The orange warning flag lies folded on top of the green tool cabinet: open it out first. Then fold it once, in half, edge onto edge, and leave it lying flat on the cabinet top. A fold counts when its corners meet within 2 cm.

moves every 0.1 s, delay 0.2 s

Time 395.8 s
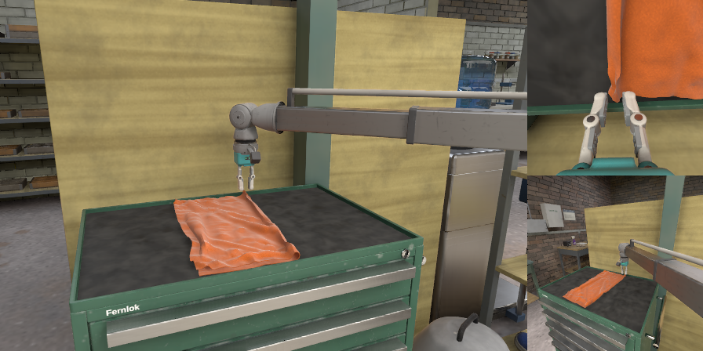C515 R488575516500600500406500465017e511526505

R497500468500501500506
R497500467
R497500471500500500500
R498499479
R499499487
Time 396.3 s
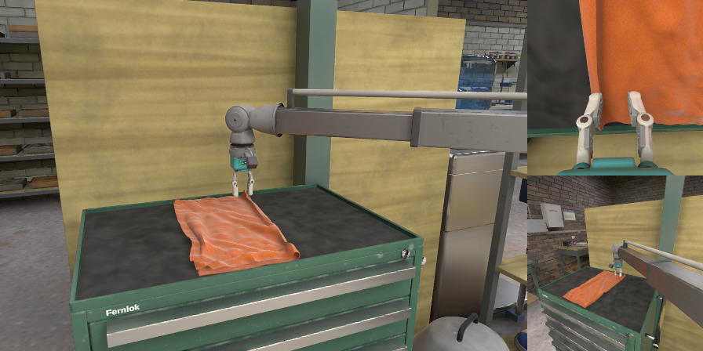C515 R486575500500600500406500465027e510526491

R499500495
hold
R500500500
hold
hold
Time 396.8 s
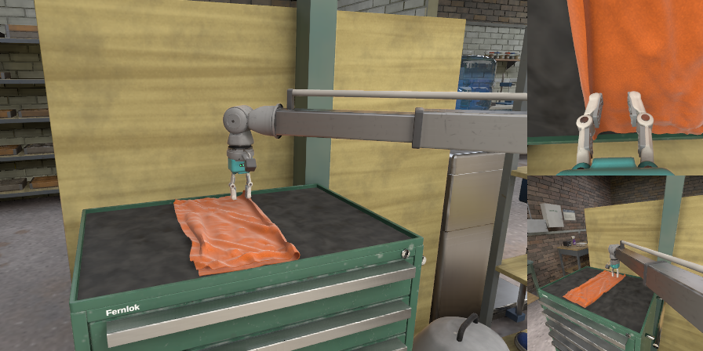C515 R486575496500600500406500465027e510526488

hold
R500502500
R500508500e500508499
R500514500e500515499
R500516500e500516499
R500511499e500512499
hold
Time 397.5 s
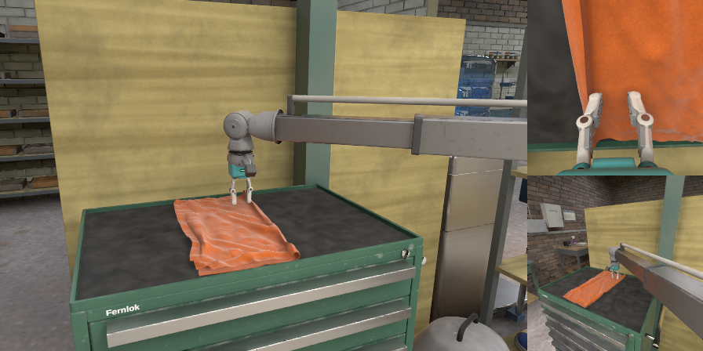C515 R486579496500600500406500465027e510529488

R500500500
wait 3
R501499500500500500490
R500500500500500500490
R500500500500500500490
R500500500500500500490
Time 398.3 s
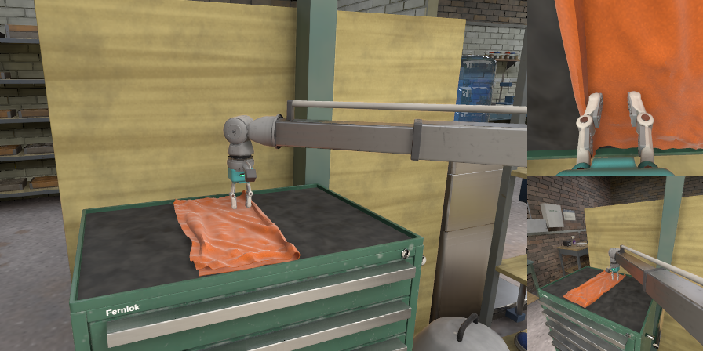C515 R486581496500600500406500465025e510532488

R500499500500500500492
R500500500500500500493
hold
R500500500500500500495
R500499500
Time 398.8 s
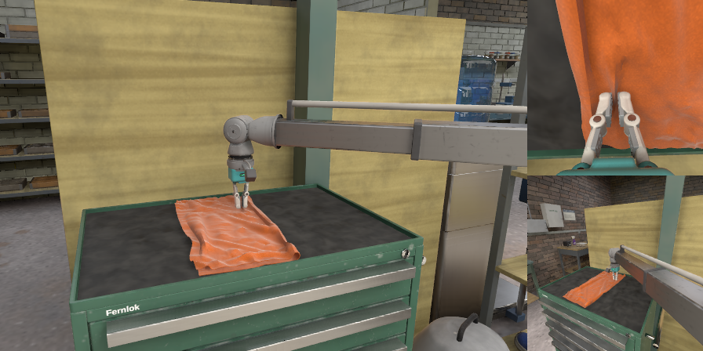C515 R486581496500600500406500465003e510532488

hold
hold
hold
hold
hold
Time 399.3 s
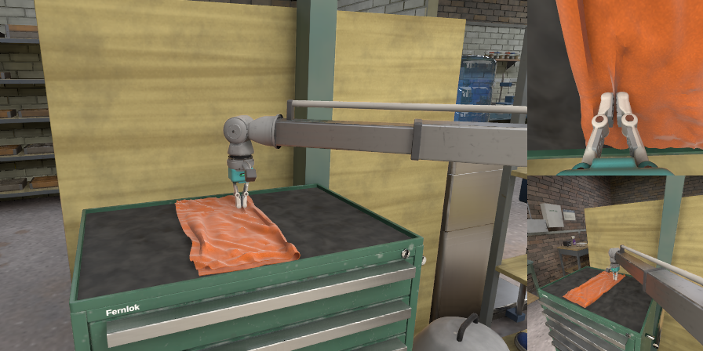C515 R486581496500600500406500465002e510532488

R500499500
R500495500e500495500
R500491500e500492499
R501493500e500493499
hold
R500500500
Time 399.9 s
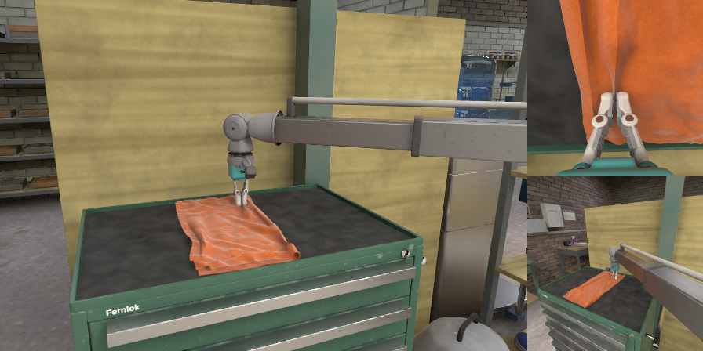C515 R486579496500600500406500465002e510530488

hold
hold
R503499500
R506499501
R507500502
R507500502
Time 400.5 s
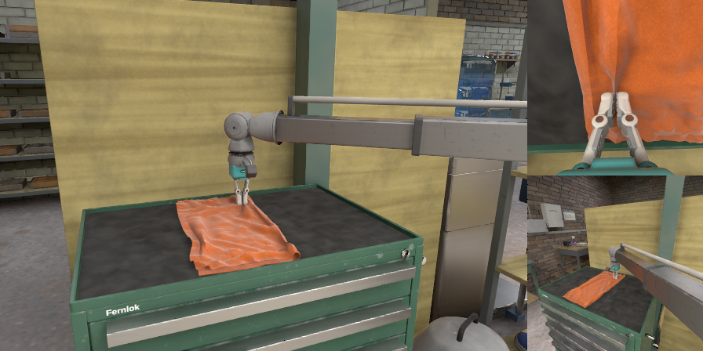C515 R487579496500600500406500465002e511530488

R507500502
R506499501
R504500501
hold
hold
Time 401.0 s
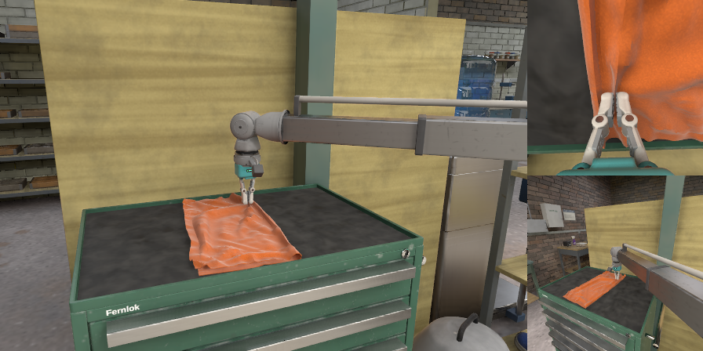C515 R490579497500600500406500465002e514530488

hold
R500500500500500500514
hold
hold
hold
hold
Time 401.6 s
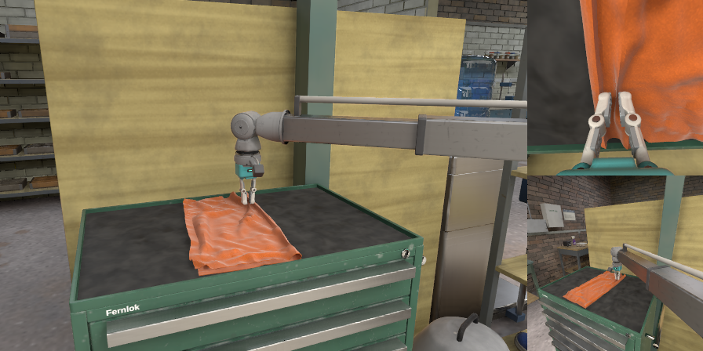C515 R490579497500600500406500465015e514530488

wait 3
R500498500
R500492500e500492499
R500485499e500486499
R500483499e500484499
R500489500e500489500
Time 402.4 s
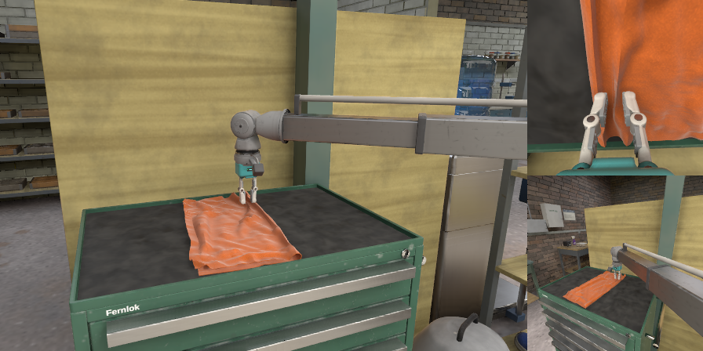C515 R490577497500600500406500465016e514529488

hold
hold
hold
hold
R498500491500497500500
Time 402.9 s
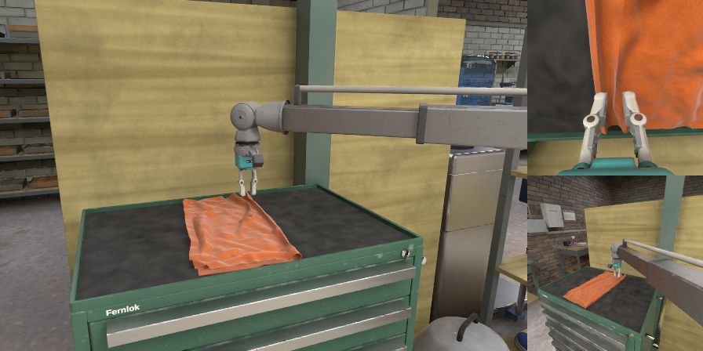C515 R490573497500600500406500465016e514524488

R495500480500494500500
R492500468500492500500
R490500460500490500503
R488500453500487500500
R487500450500486500500
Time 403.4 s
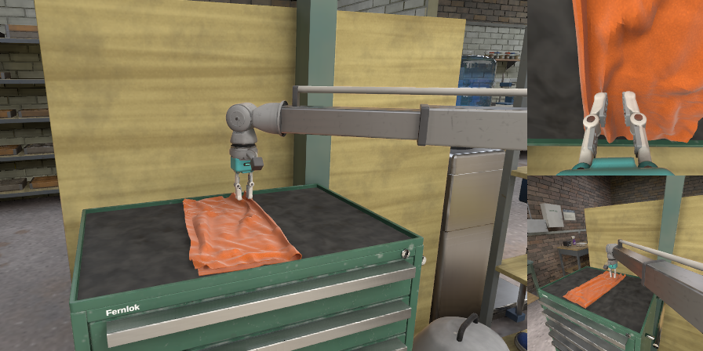C515 R487573485500600500411500454017e511524477

R487500449500486500500
R487500449500486500500
R487500449500486500500
R486500449500486500503
R486500449500486500500
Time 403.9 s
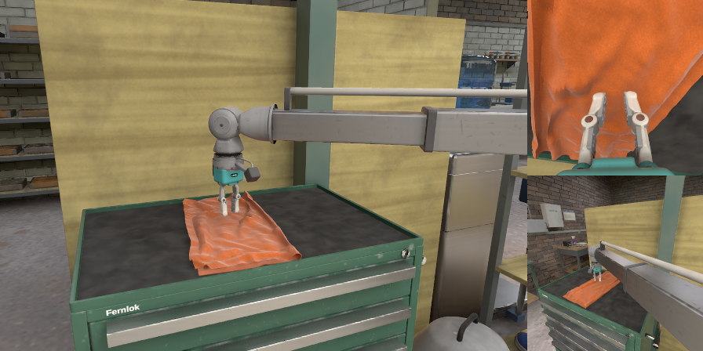C515 R480573459500600500425500434019e505524456

R487500449500486500504
R487500449500486500500
R487500450499486500500
R489500456499488500500
R491500464500490500500
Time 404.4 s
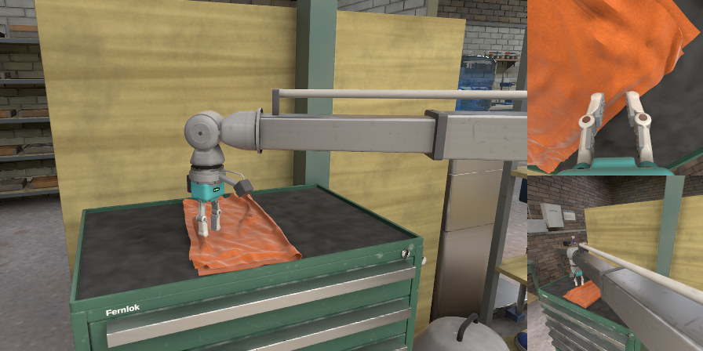C515 R471573428500600500448500415023e497524426

R494500476500493500500
R496500485500496500500
R498500493
hold
hold
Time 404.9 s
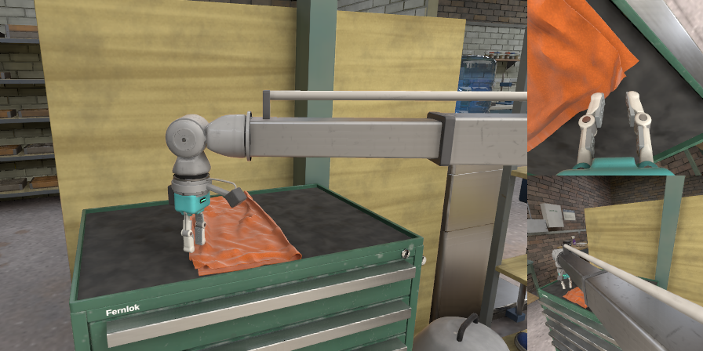C515 R468573416500600500458500409023e493524415

hold
R501500500500504500500
R502500499500508500497
R503500498500512500500
R504500498500514500496
R503500498500512500500
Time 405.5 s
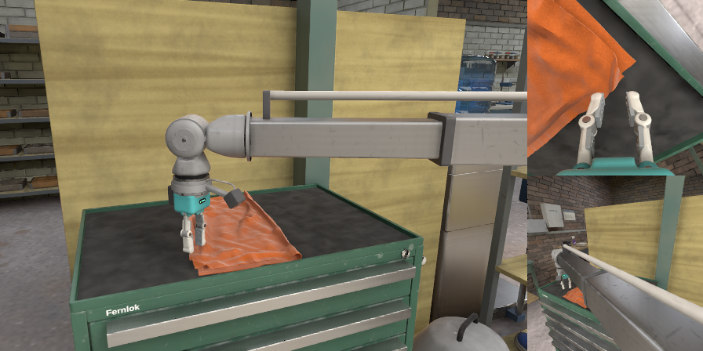C515 R468573415500600500451500413021e494524414

R502500499500508501500
hold
hold
hold
R500502500
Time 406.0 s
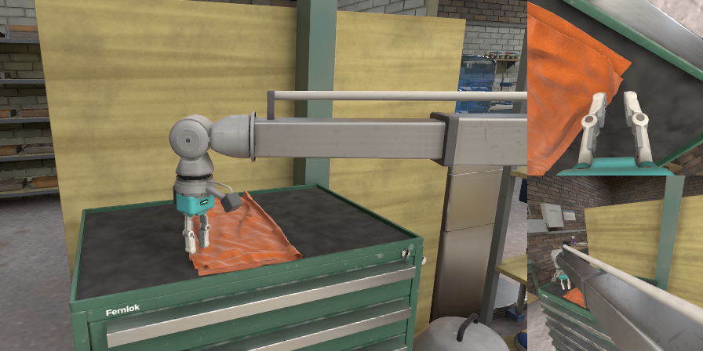C515 R470573415499600500438500422019e495524414

R500509500e499509501
R500516500e499516501
R500519500e499519501
R500515500e500515500
R500507500e499508500
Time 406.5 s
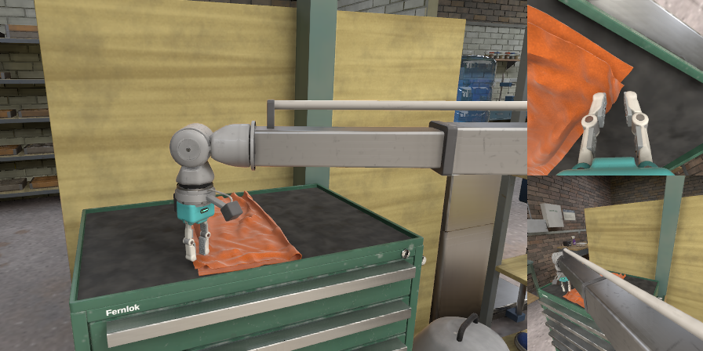C515 R470579415499600500438500422019e495530414

hold
hold
hold
hold
R501500500500500500481
hold
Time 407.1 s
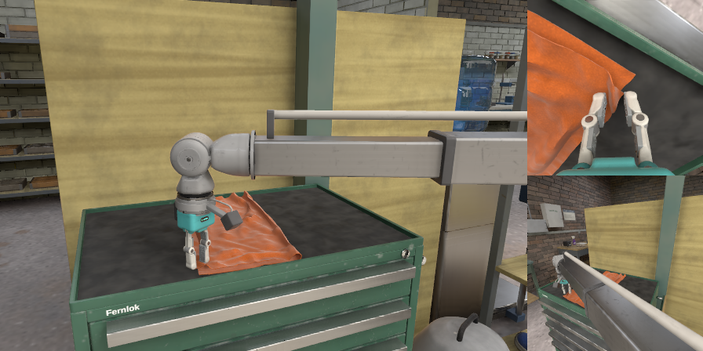C515 R469581415499600500438500422019e495532414

hold
hold
hold
hold
hold
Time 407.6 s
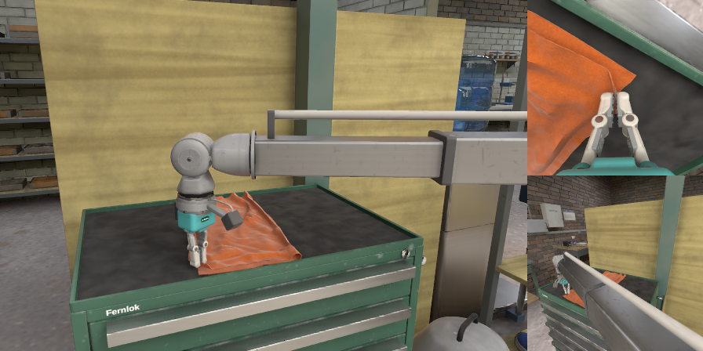C515 R470581415499600500438500422003e495532414

hold
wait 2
R500499500
R500496500
R500494500
R500495500
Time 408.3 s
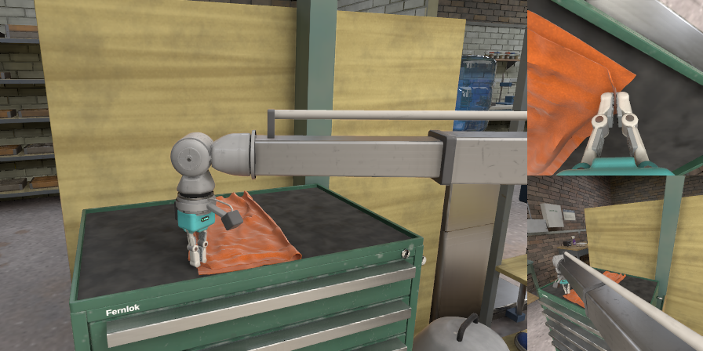C515 R470580415499600500438500422003e495531414

hold
hold
R502500495
R503500491
R503500489
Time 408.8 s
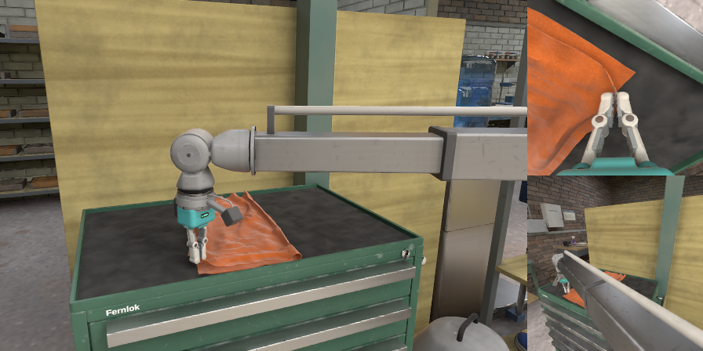C515 R470579414499600500438500422003e496530413

R503500491
R502500495
R501500498
hold
hold
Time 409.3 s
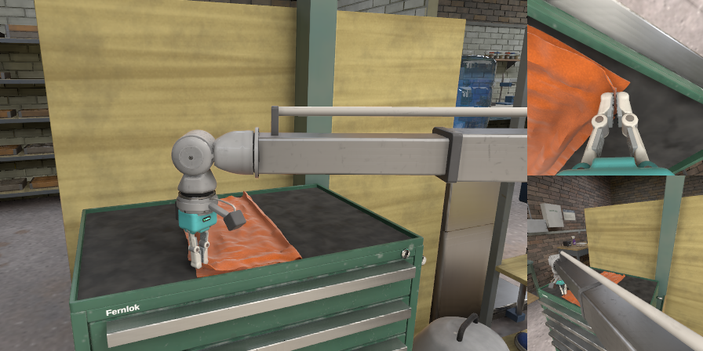C515 R471579410499600500438500422003e497530410

hold
R500503500e499504501
R500507500e499507501
R500508500e499508501
hold
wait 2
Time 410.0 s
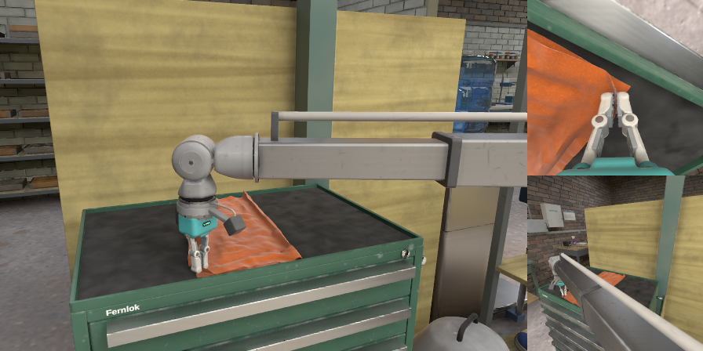C515 R471581410499600500438500422003e497533410

hold
hold
R500501500
hold
hold
R500501500500500499511
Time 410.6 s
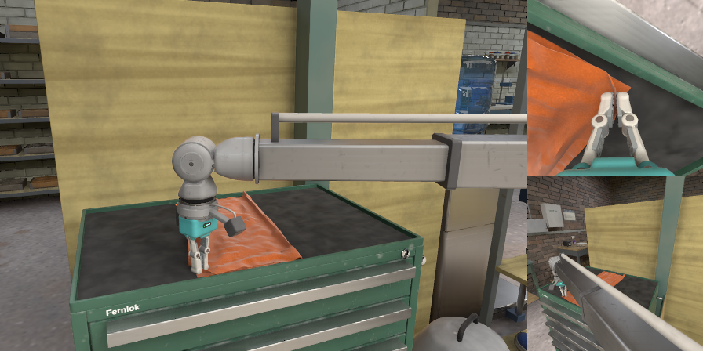C515 R471581410499600500438500422003e497533410

R498500498
R497500497500500500520
R496501496
R496501496
hold
